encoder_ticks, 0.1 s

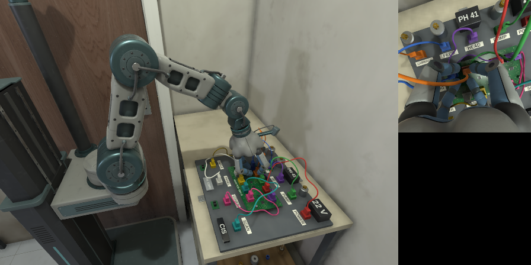R joints 57 -66 12 117 9 34 155, 563 -119 51, 30 -9 -95, -85 -48 -22, 28, tips 0 -27 158, 27 0 158, 0 20 155, -25 0 157. Torso joints 541. Base. Camera 295 -598 562, 14 82 -56, 98 -20 -5
2691,1300,2188,3377,2152,2435,3813,28,0,-27,158,27,0,158,0,20,155,-25,0,157,541,0,0,2048

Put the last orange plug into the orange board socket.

2698,1291,2147,3392,2153,2460,3810,43,0,-26,157,26,0,157,0,36,160,-25,0,157,541,0,0,2048
